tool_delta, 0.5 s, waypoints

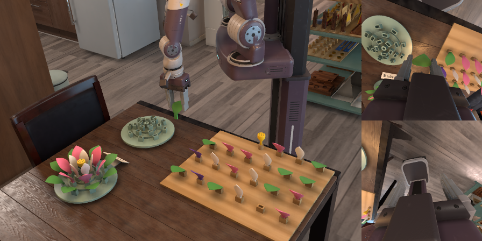R -70 660 1635, 0 100 0, 1 0 100, 94. L -60 720 1222, 4 100 -1, 85 -4 -52, 48. Base. Camera 872, -4 54 84, 100 7 0

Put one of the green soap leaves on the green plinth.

R500500500500500500500 L552411509500498558490 B500500500
